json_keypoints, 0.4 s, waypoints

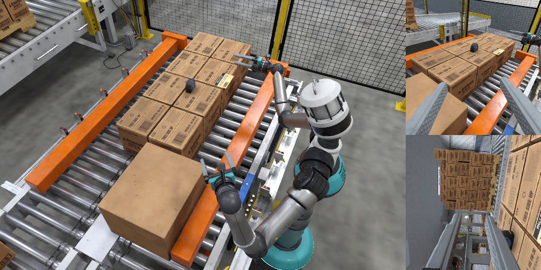R 563 -486 1156, 100 1 0, 0 0 -100, 36. L 363 262 1269, 56 -77 -30, -76 -62 18, 80. Camera 115 872 2165, 28 -59 -76, -90 -43 0
{"right": {"points": [442.8, -487.6, 1156.8, 562.9, -485.9, 1184.0, 562.6, -485.8, 1128.5]}, "left": {"points": [296.1, 354.5, 1305.2, 324.9, 230.7, 1278.0, 401.1, 292.8, 1259.8]}}

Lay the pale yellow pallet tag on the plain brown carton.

{"right": {"points": [442.9, -487.4, 1051.1, 563.1, -485.7, 1078.2, 562.8, -485.5, 1022.7]}, "left": {"points": [296.3, 354.5, 1199.1, 325.1, 230.7, 1171.9, 401.3, 292.8, 1153.7]}}
